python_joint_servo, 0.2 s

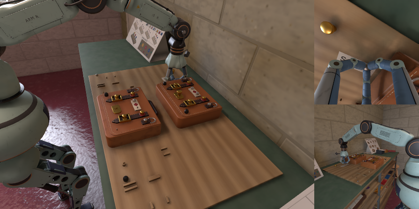R joints 22 57 53 3 63 89, 603 -253 25, 0 0 -100, -38 -92 0, 7, tips 0 -11 131, 10 6 131, -10 6 131. Torso joints 278. Base. Camera 22 -775 503, 52 57 -63, 75 -66 3
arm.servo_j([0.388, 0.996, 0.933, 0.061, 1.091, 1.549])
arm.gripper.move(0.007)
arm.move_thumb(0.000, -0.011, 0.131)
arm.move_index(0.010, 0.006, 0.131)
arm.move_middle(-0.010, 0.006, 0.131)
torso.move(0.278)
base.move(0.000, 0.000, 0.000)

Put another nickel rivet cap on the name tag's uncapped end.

arm.servo_j([0.396, 0.928, 0.957, 0.061, 1.135, 1.586])
arm.gripper.move(0.000)
arm.move_thumb(0.000, -0.005, 0.128)
arm.move_index(0.001, 0.000, 0.125)
arm.move_middle(-0.001, 0.000, 0.125)
